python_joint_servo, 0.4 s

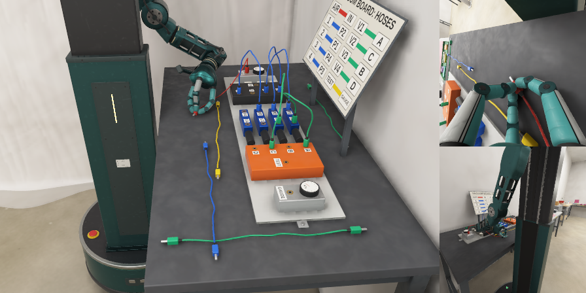R joints 89 17 42 -75 -107 -56, -115 -262 18, -67 27 -69, 64 -26 -72, 2, tips 0 -1 146, 12 7 151, -11 6 151. Torso joints 791. Base. Camera -1325 -253 647, 84 -6 -54, -7 -100 0
arm.servo_j([1.554, 0.302, 0.730, -1.304, -1.874, -0.975])
arm.gripper.move(0.002)
arm.move_thumb(0.000, -0.001, 0.146)
arm.move_index(0.012, 0.007, 0.151)
arm.move_middle(-0.011, 0.006, 0.151)
torso.move(0.791)
base.move(0.000, 0.000, 0.000)

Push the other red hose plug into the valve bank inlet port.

arm.servo_j([1.502, 0.168, 1.193, -1.257, -1.935, -1.083])
arm.gripper.move(0.031)
arm.move_thumb(0.000, 0.012, 0.136)
arm.move_index(-0.026, -0.013, 0.116)
arm.move_middle(0.026, -0.014, 0.116)
